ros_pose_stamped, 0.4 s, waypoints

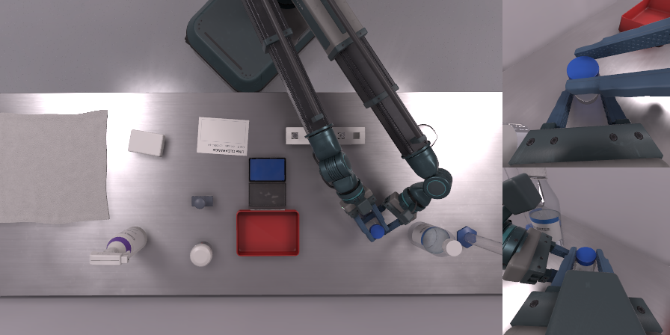R 370 836 80, 14 93 -34, 99 -14 0, 38. L 376 836 19, 80 4 -60, 5 -100 0, 45. Camera 483 454 1108, 1 1 -100, -70 71 0
right_pose: {position: {x: 0.3704, y: 0.8362, z: 0.0796}, orientation: {x: -0.619, y: -0.536, z: -0.434, w: 0.375}}
right_gripper: {position: 0.0379}
left_pose: {position: {x: 0.3756, y: 0.8359, z: 0.0187}, orientation: {x: -0.893, y: -0.021, z: -0.449, w: 0.009}}
left_gripper: {position: 0.0452}

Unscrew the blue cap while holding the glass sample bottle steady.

right_pose: {position: {x: 0.3715, y: 0.8367, z: 0.0797}, orientation: {x: -0.517, y: -0.633, z: -0.363, w: 0.448}}
right_gripper: {position: 0.0489}
left_pose: {position: {x: 0.3756, y: 0.8361, z: 0.0176}, orientation: {x: -0.893, y: -0.020, z: -0.450, w: 0.009}}
left_gripper: {position: 0.0192}
